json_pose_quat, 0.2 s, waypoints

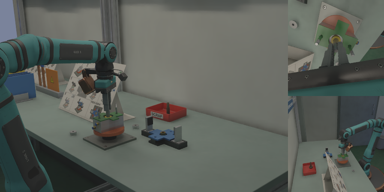R 415 120 141, 0 0 -100, -83 -56 0, 11. Camera -416 -1111 584, 62 74 -26, 76 -65 -4
{"arm": {"position": [0.415, 0.120, 0.141], "rotation": [0.000, -0.882, 0.471, -0.001], "gripper": 0.011}}

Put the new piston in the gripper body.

{"arm": {"position": [0.415, 0.121, 0.135], "rotation": [0.001, -0.882, 0.471, 0.000], "gripper": 0.000}}
